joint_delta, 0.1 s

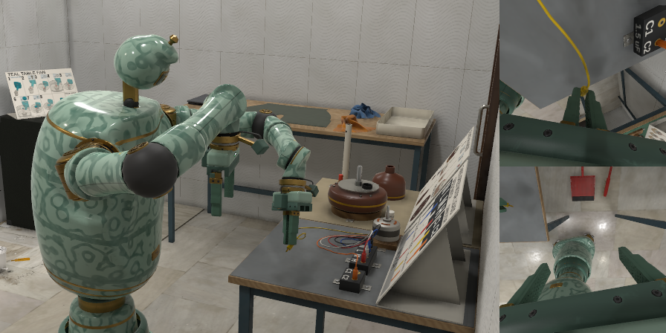R joints 122 47 -82 126 -108 124 -142, 373 -175 1075, 0 0 -100, 0 -100 0, 110. L joints 99 29 -93 100 114 -75 133, 504 21 912, 4 -39 -92, 66 -68 32, 10. Torso joints 257. Base. Camera 632 -1355 1519, -16 94 -29, 98 18 3

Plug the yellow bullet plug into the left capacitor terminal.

L521443494433437457405490 B500500500
